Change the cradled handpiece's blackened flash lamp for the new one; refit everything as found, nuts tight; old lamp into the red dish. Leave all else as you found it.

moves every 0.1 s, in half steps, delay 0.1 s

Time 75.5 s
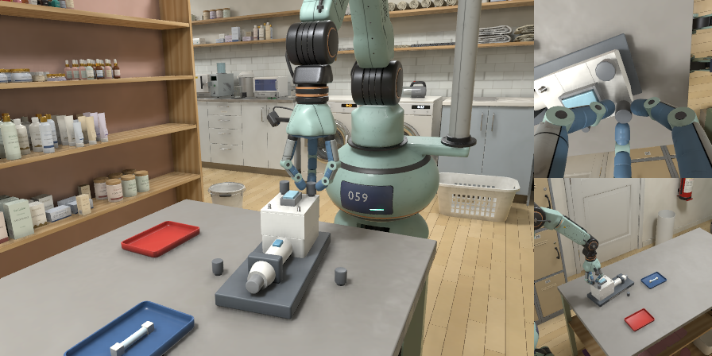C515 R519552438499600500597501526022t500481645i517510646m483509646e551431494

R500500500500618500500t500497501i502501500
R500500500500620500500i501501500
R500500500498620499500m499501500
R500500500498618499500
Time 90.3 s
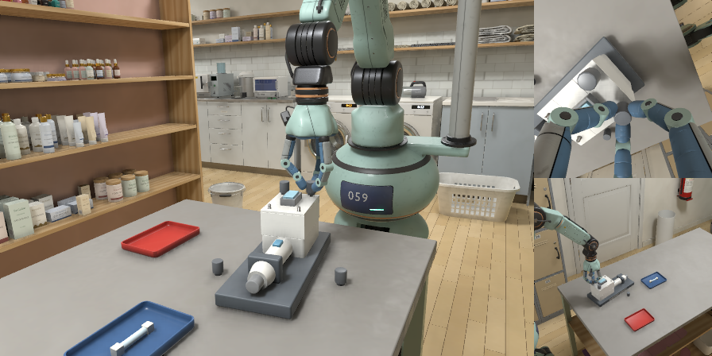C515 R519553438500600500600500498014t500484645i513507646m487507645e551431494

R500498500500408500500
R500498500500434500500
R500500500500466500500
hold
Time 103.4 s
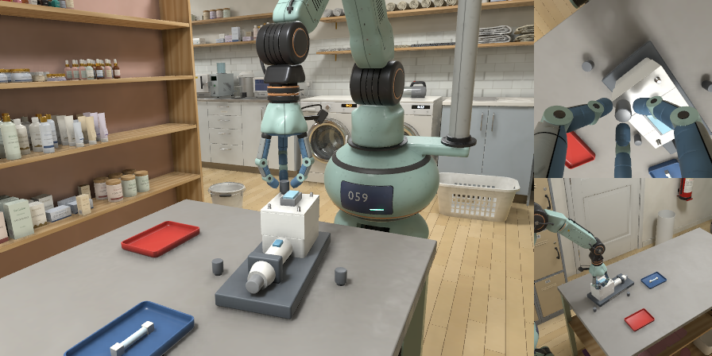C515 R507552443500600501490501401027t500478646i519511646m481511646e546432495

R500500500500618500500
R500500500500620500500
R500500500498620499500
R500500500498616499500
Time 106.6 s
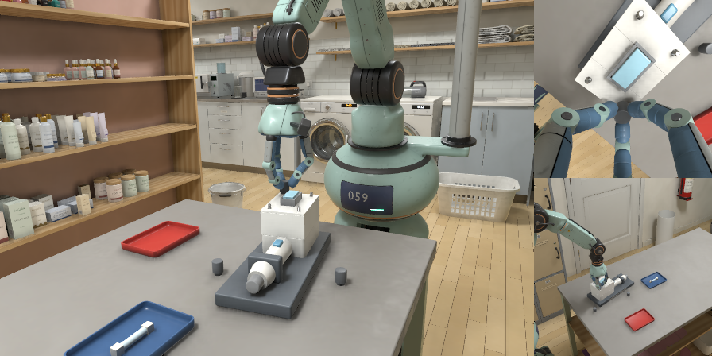C515 R507553443500600500400500505014t500485646i513507645m486507645e546432495

R499500502500380500500
R499500502502380501500
R500500500502382501500
R498500499500382500500
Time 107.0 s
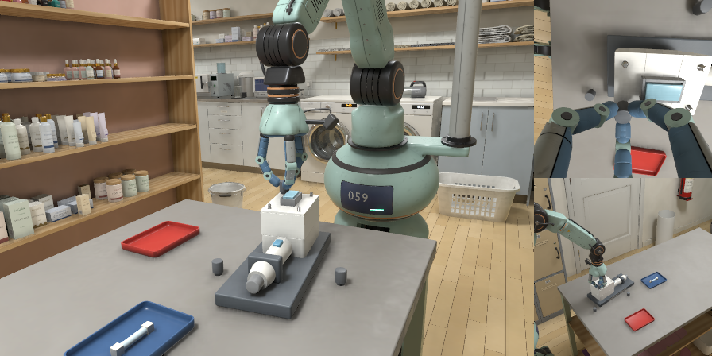C515 R507553443500600500426500432014t500485646i513507646m487508645e546432495

R498500499500382500500
R498500499502382501500
R498500499502382501500
R498500499500382500500
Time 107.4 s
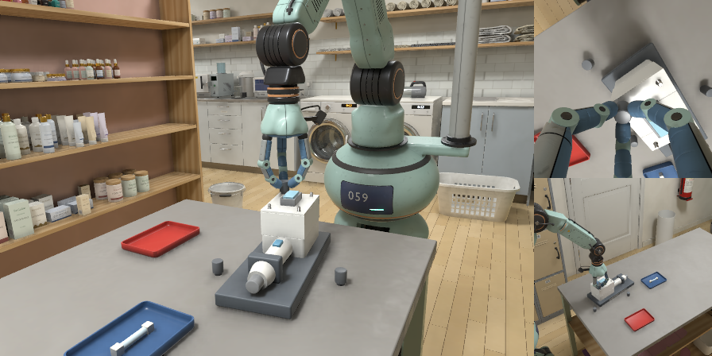C515 R507553443500600500518500402014t500485645i513507645m487508645e546432495

R498500499500380500500
R498500499500380500500
R500500500500382500500
R500500500500382500500
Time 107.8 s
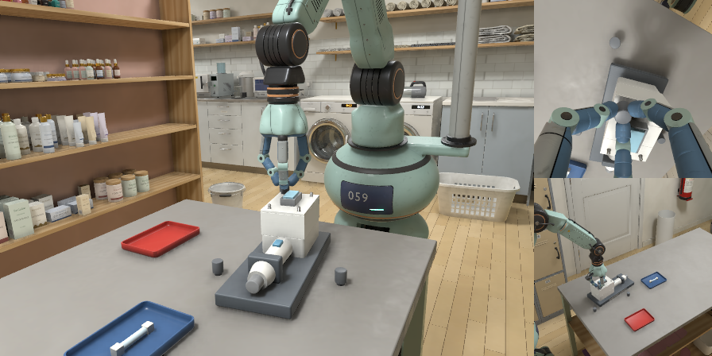C515 R507552443500600500588500452014t500485645i513507645m487508645e546432495

R500500500502382501500
R500500500501384503500t500508496i490494494m510493494
R500498500500408500500t500503499i496498498m504498498
R500496500500438500500t500499500i501500500m499501500
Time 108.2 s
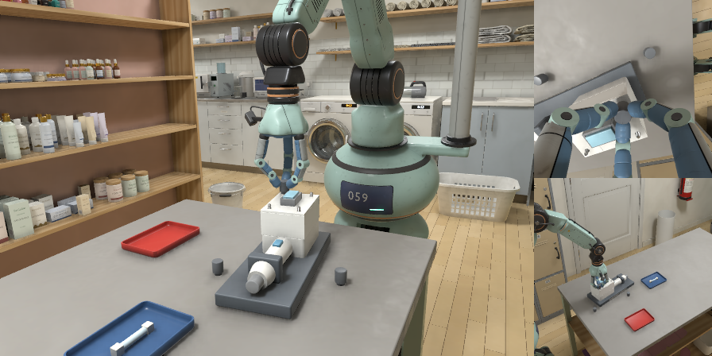C515 R507552443499600501593500537014t500485645i513507645m487508645e546432495

R498498499500490500500t500497500i503502500m498502500
R500498500500538500500t500496500i504502500m497502500
R500498500500578500500
R500500500500606500500
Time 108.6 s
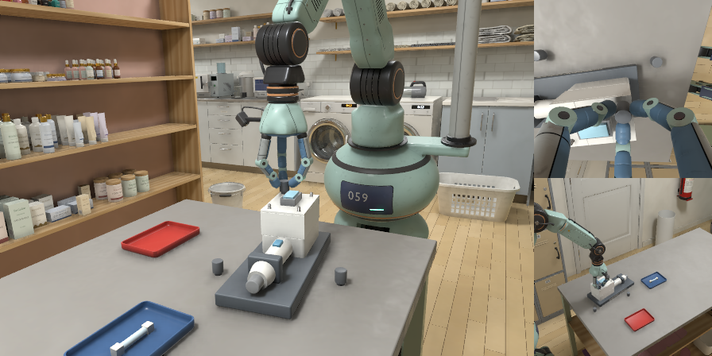C515 R507552443500600500587500548020t500482646i515509646m484509646e546432495

R500500500498618499500t500498500i502501500m499501500
R500500500498618499500i502501501m498501501
R500500500500618500500t500498501
R500500500500618500500
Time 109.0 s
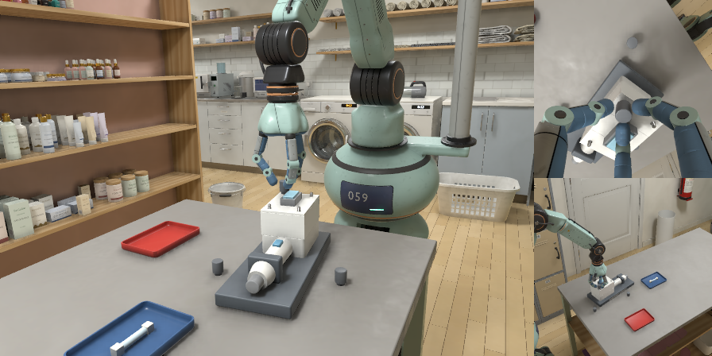C515 R507552443500600500595500467025t500479646i518510646m482510646e546432496

R500500500500618500500
R500500500500618500500
R500500500500618500500
R500500500498618499500
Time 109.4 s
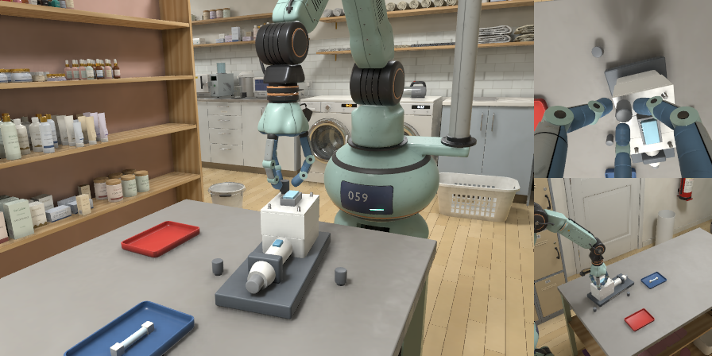C515 R507552443500600501534501406028t500478647i519511647m481511647e546432495

R500500500498620499500
R500500500500618500500
R500500500500620500500
R500500500498620499500
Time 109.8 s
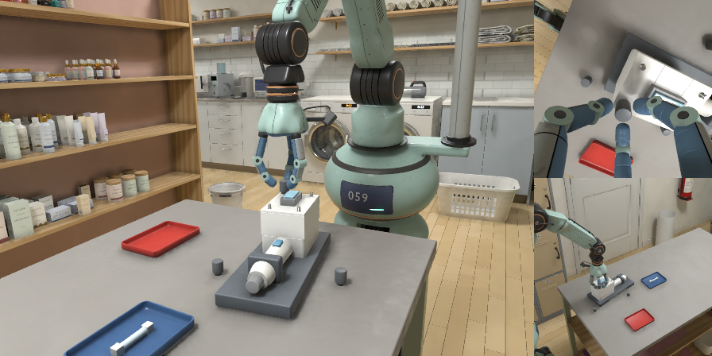C515 R507552443500600501448500415028t500478647i519511647m481511647e546432495

R500500500498618499500
R500500500500618500500
R500500500500618500500
R500500500500618500500
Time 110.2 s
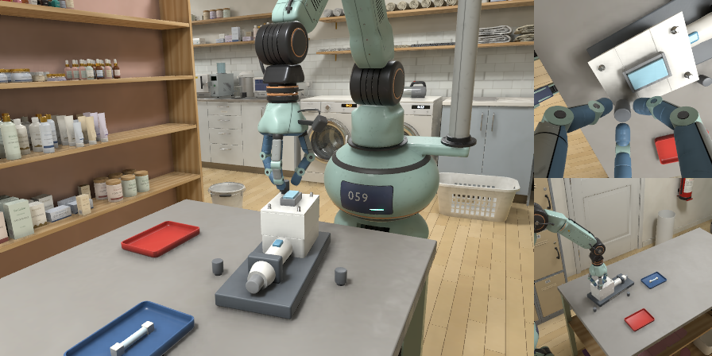C515 R507552443500600500401500488028t500478647i519511647m481511647e546432495

R500500500500616500500
R500500500500618500500
R502500501499618502500
R500500500499620502500
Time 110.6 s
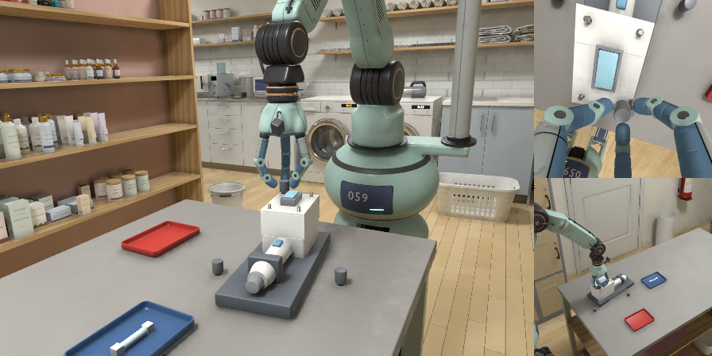C515 R506552443500600501428500570028t500478647i519511647m481511647e546432495

R500500500498618499500
R500500500498612499500t500506500i496497500m504498500
R500502500500592500500
R500504500500566500500t500506500i495497500m505498500
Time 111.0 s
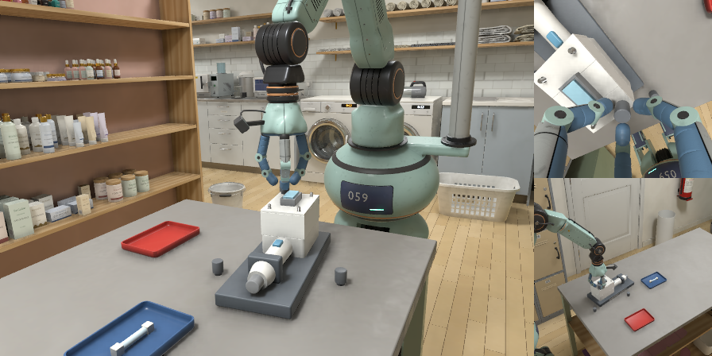C515 R507552443500600500508500600026t500479647i518511647m481511647e546432496

R500504500500534500500t500502499i497499499m503499499
R500502500500510500500t500506497i493496496m507496496
R500500500t500510495i488493493m512492493
Rt500513493i485492491m515491491
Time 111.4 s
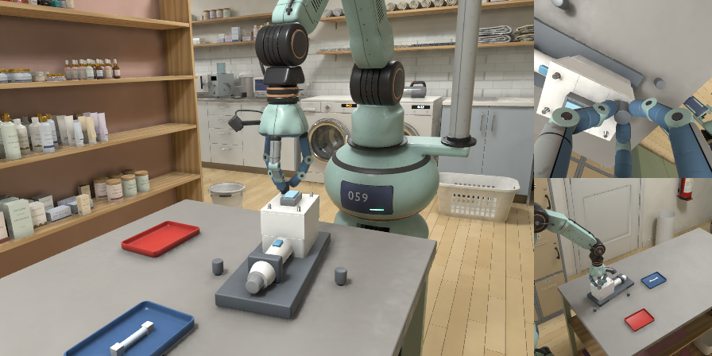C515 R507553443500600500538500592017t500484647i514508646m485509646e546432495

R500498500500496500500t500512494i486492492m514491492
R500498500500476500500
R500498500500452500500
R500498500500420500500
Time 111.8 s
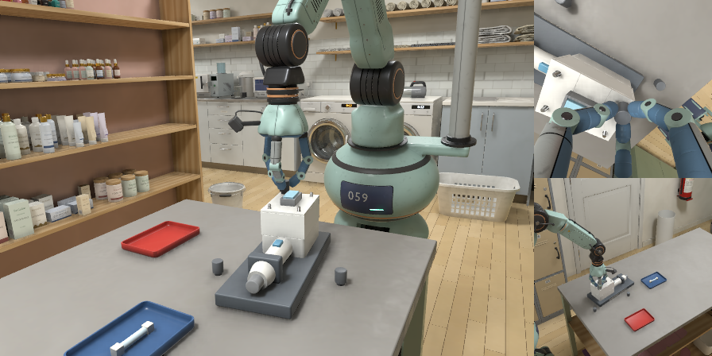C515 R507553443500600500531500595014t500485646i513507645m486508646e546432495

R500498500500394500500
R500498500500384500500
R500498500502382501500
R500498500502382501500
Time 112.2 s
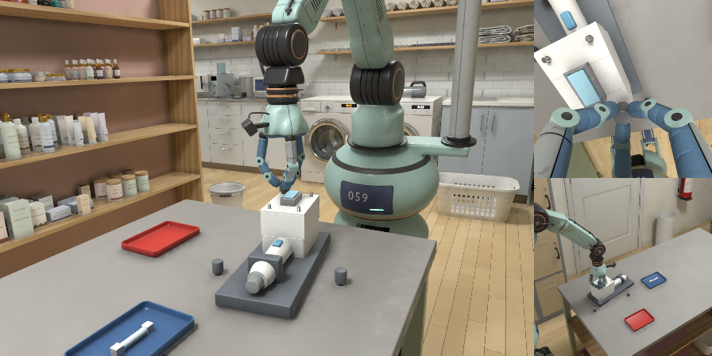C515 R507553443500600500460500592014t500485646i513507645m486508646e546432495

R500498500500380500500
R499498502500380500500
R499498502500380500500
R499500502500382500500
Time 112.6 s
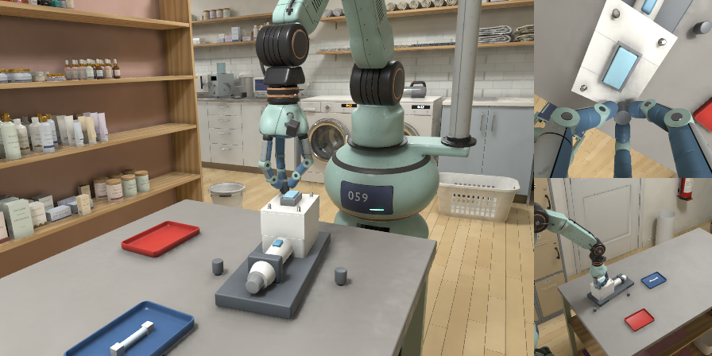C515 R507553443500600500407500537014t500485646i513507645m486508646e546432495

R499500502500382500500
R499498502502380501500
R499498502502382501500
R500500500500382500500
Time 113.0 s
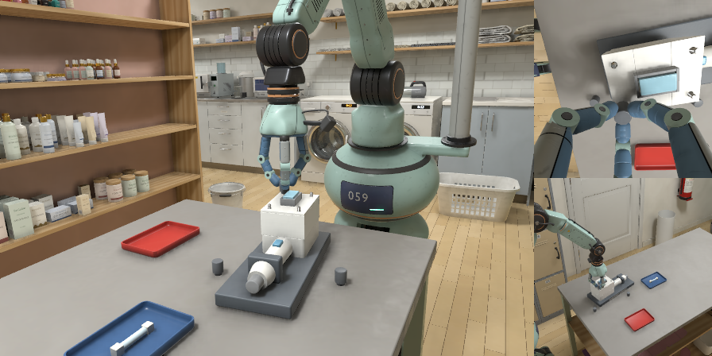C515 R507553443500600500419500441014t500485646i513507645m487508645e546432495

R497500501500380500500
R497500501502380501500
R498500499502382501500
R498500499500382500500
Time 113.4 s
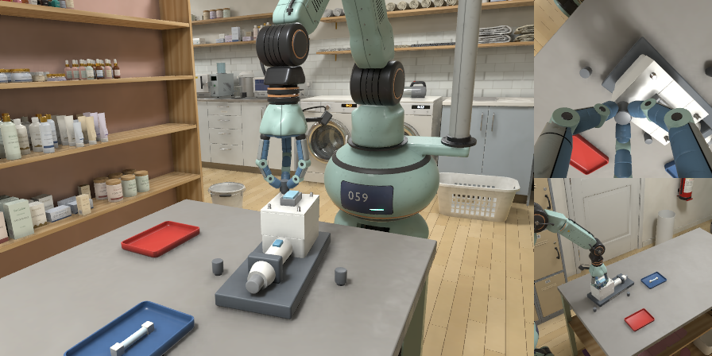C515 R507553443500600500496500400014t500485646i513507645m487508645e546432495

R498500499500382500500
R498500499502382501500
R498500499502382501500
R498500499500380500500i488491492
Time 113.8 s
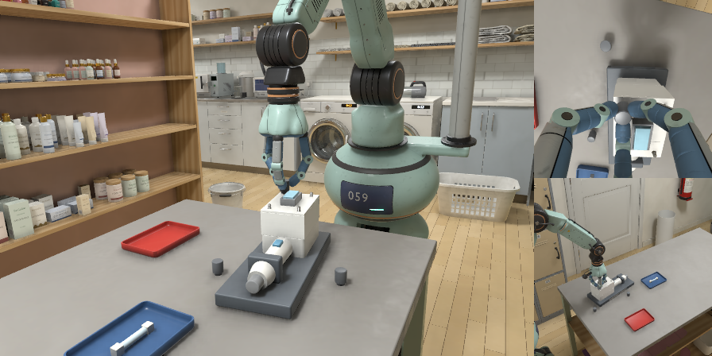C515 R507553443500600500567500426014t500485646i513507645m487508645e546432495

R498500499500382500500
R500500500500380500500
R500500500500384500500t500508496i490493494m511494494
R500498500500408500500t500503499i497498499m504498499
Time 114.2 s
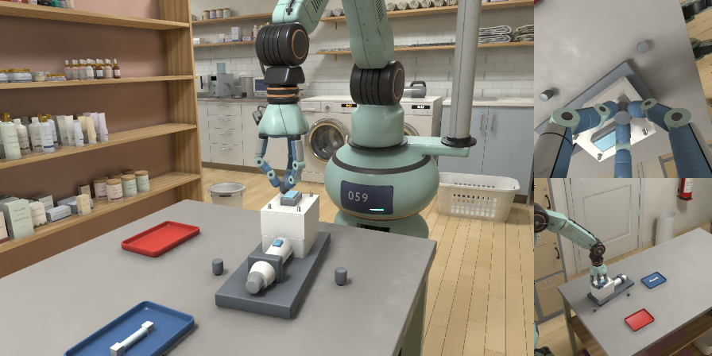C515 R507553443500600500600500506014t500485646i513507645m487508645e546432495

R500496500500440500500t500499500i501501500m499501500
R500496500500490500500t500497500i503502500m497502500
R500498500500536500500t500496500i504502500m497502500
R500500500500578500500
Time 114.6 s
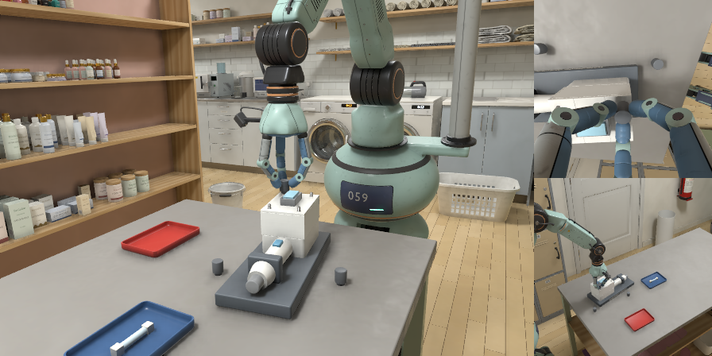C515 R507552443500600500582500557018t500483646i515508646m485509646e546432495

R500500500500606500500t500497500m498501500
R500500500500616500500t500498500i502501500m498501500
R500500500500616500500t500498500
R500500500500618500500i502501501
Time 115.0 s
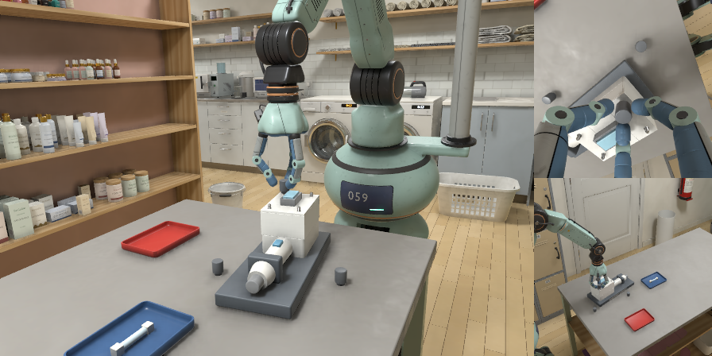C515 R507552443500600500599500490025t500479646i518510646m482510646e546432495

R500500500500618500500
R500500500500618500500
R500502500498618499500
R500502500498620499500m499500501
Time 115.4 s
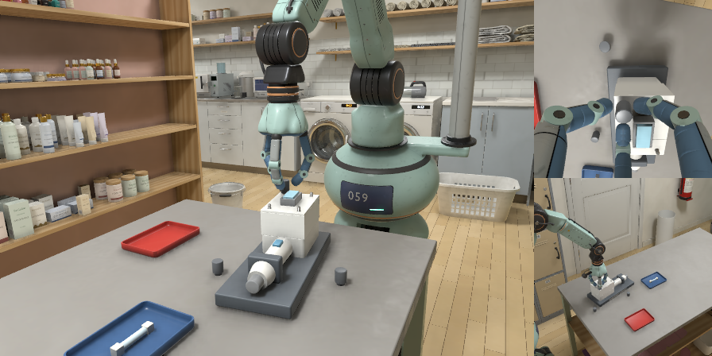C515 R507552443500600501554501416028t500478646i520511647m481511646e546432495

R500500500500616500500t500504501i495498500m503498501
R501502498500590500500
R500504500500564500500t500505500i495497500m505497500
R500502500500534500500i497498499m503498499
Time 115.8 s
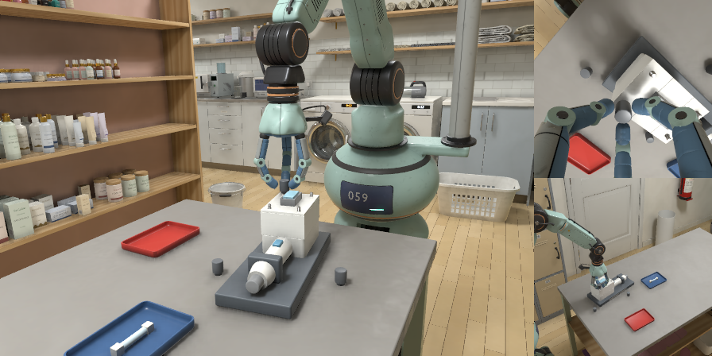C515 R507552443500600500476500403023t500481647i517510647m483510647e546432495

Rt500507497i492495496m509495496
R500500500t500510495i487493493m512493493
Rt500508496i490494495m510495495
Rt500508496i489494494m510494494
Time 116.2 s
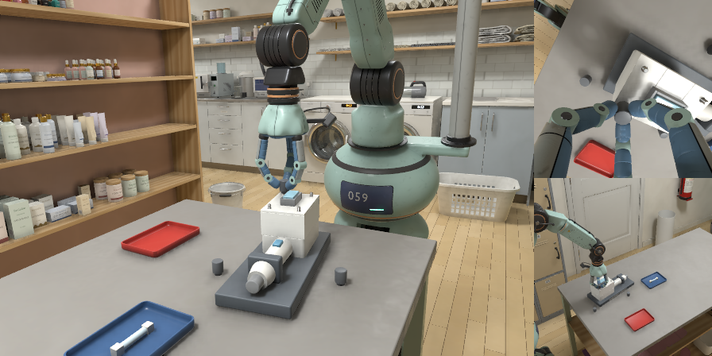C515 R507553443500600501462500408015t500484646i514508646m487508646e546432495

Rm510494495
R500498500500488500500
R500498500500466500500
R500498500500436500500
R500498500500406500500
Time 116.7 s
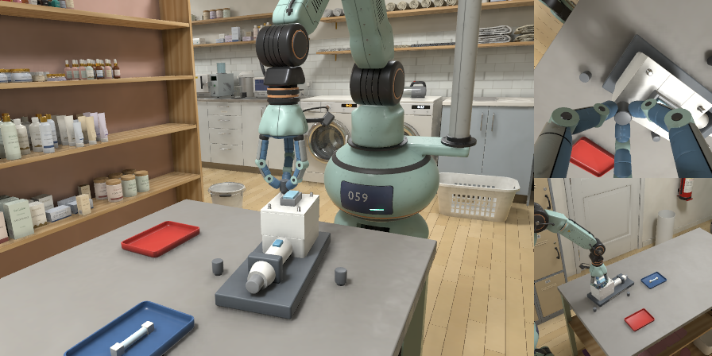C515 R507553443500600500479500402015t500484646i513508646m487507646e546432495

R500498500500388500500t500509496i489493494m511494494
R500496500500382500500t500510495i488492493m513493493
R500496500502382501500t500511495i486491492m515492492
R500496500502382501500t500512494i486490491m515492491
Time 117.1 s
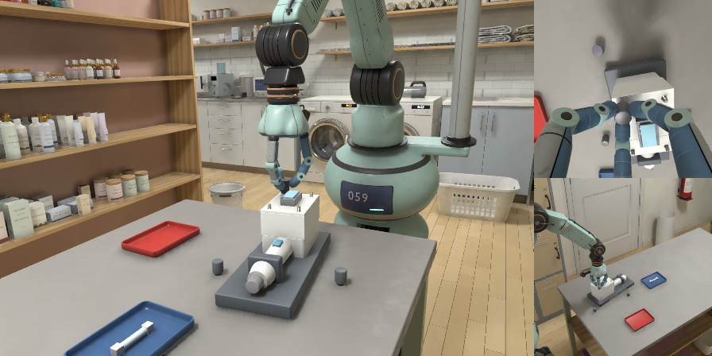C515 R507553443500600500559500419015t500485646i513508646m487507646e546432495

R500496500500382500500
R499494502500380500500
R500494500500382500500
R500494500500382500500
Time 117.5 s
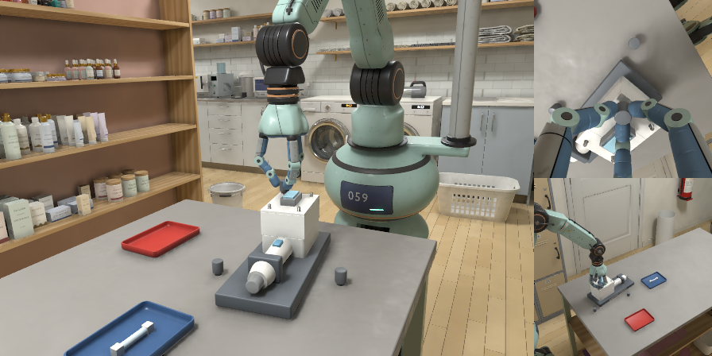C515 R507552443500600500600500495014t500485646i513507646m487507646e546432495

R499498502500396500500
R500500500502422501500
R500500500502450501500
hold
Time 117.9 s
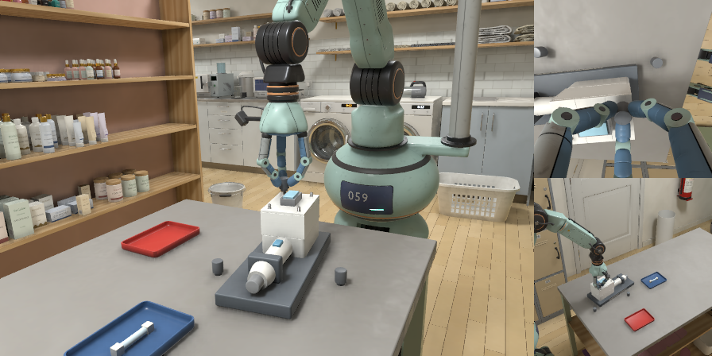C515 R507552443500600501580500560014t500485646i513507646m487507646e546432495

R500500500500496500500t500510495i488492493m512493493
Rt500508496i490494495m509495495
hold
hold
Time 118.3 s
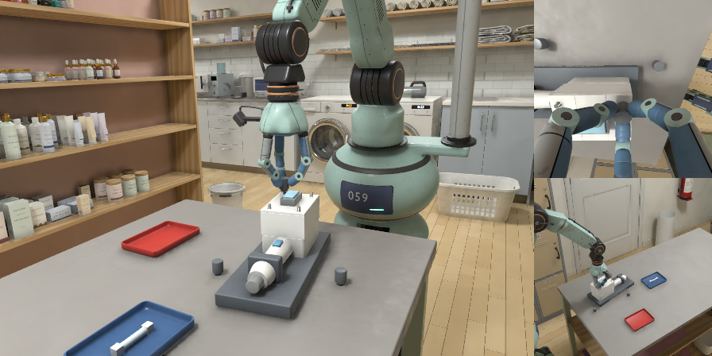C515 R507552443500600501577500564014t500484646i513507646m487507646e546432495

Ri490493495
R500502500
hold
R500502500
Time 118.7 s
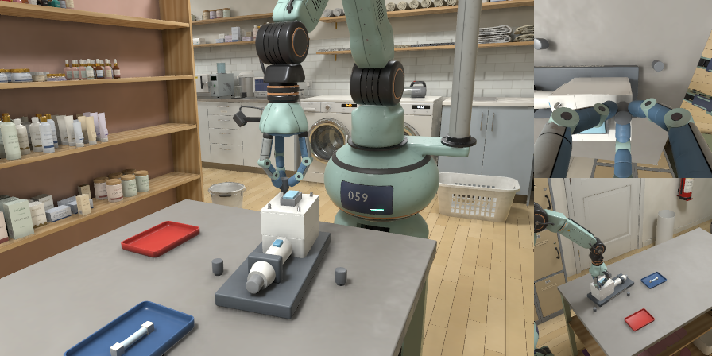C515 R507552443500600501577500564015t500485646i514508646m487508646e546432495

hold
hold
R499482502500502500500
R499466502500508500500
R490468506498522499500
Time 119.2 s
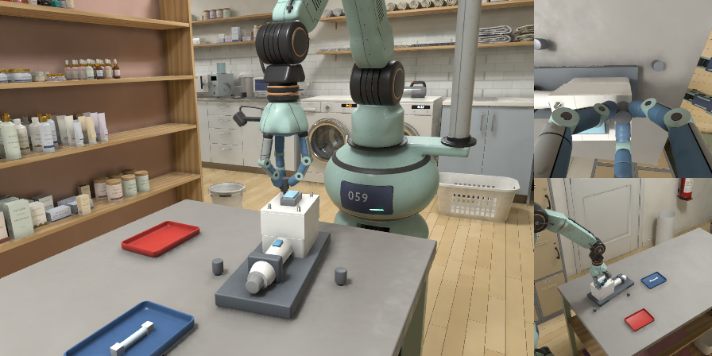C515 R507551443500600501578500563015t500485646i514507646m487508646e547431496

R479484512500538500500
R464514518500558500500
R455544525500574500500
R450564529500588500500t500509496i489493494m510493495
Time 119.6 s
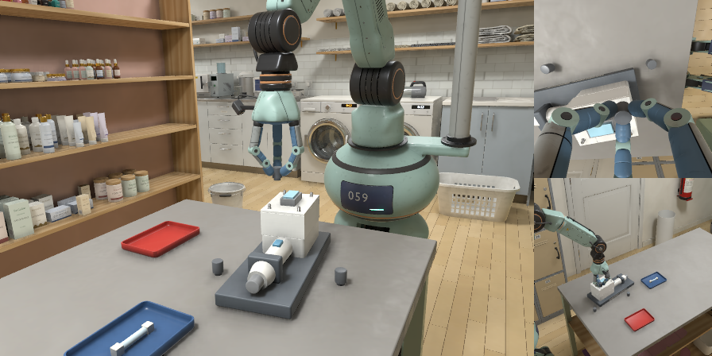C515 R503547445500600500589500545015t500484646i514507646m487508646e546431498

R451574527499594502500t500510496i487492493m511492494
R460582523499598502500t500511495i486491492m513492493
R469586518499596502500t500512494i485491491m514492492
R480582510500584500500i486491491
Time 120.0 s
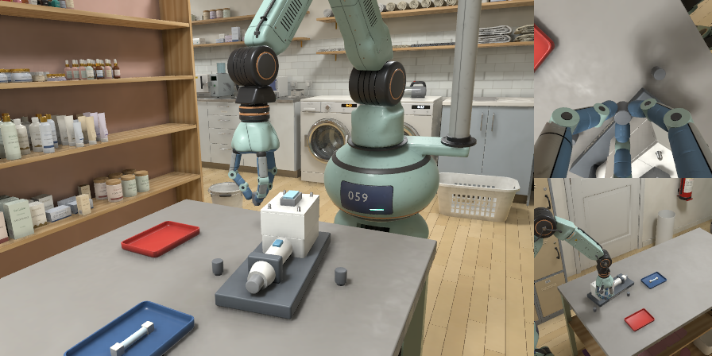C515 R492564451500600500595500470014t500484646i513507646m487507646e536438493

R489570504500566500500
R496550503499538502500
R501532503
R502514501
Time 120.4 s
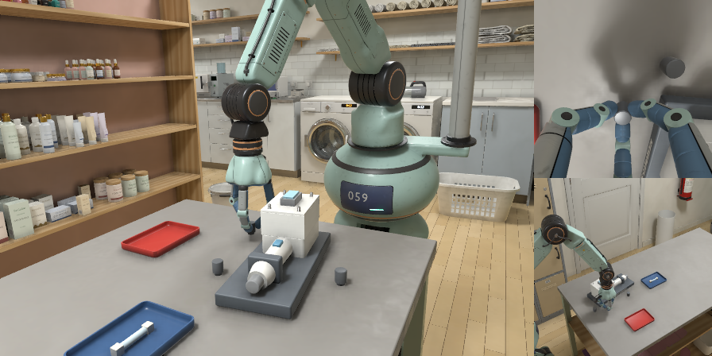C515 R489579453500600500570500428014t500485646i513507646m487507646e528446487

R500504500
hold
hold
R500500500500500500500
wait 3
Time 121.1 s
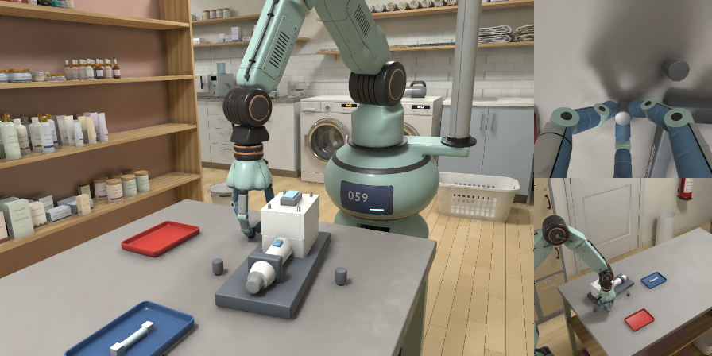C515 R489580453499600500569501428014t500485646i513507646m487507646e528447487

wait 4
Rt500509496i490493495m510494495
Rt500503499i497498499m503498499
Rt500499500i501501500m499501500
Rt500497500i503502500m497502500
Rt500495500i504502500m495503500
Rt500493500i506503500m493504500
Rm495503500
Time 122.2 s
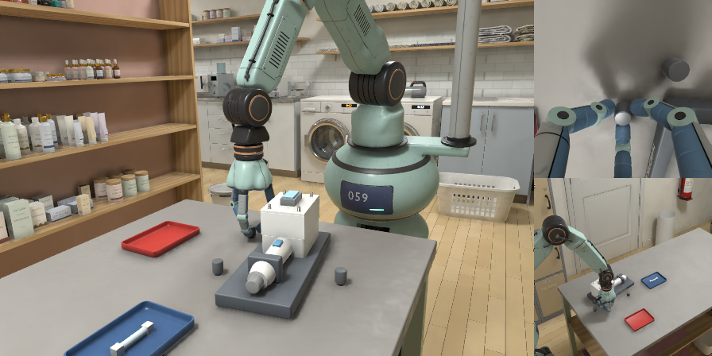C515 R489580453499600500569501428023t500480646i517509646m483510646e528447487

hold
R500494500
R500478500
R500456500500504500500t500492500i507504500m493504500
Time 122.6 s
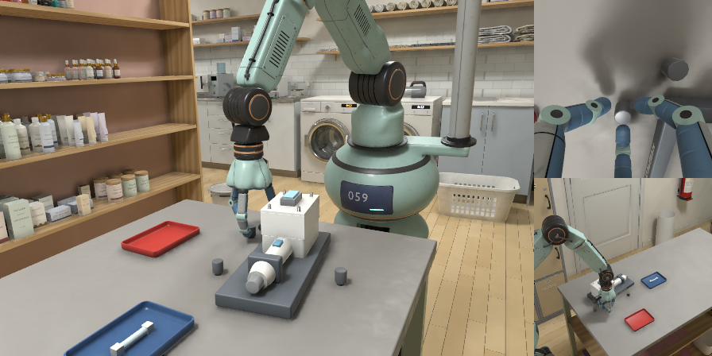C515 R489579453499600500569500428032t500476646i521511646m479512646e528447487

R503426499500526500500t500491500i508505500m492505500
R507400495500550500500
R517390484501566498500
R529396472501572498500
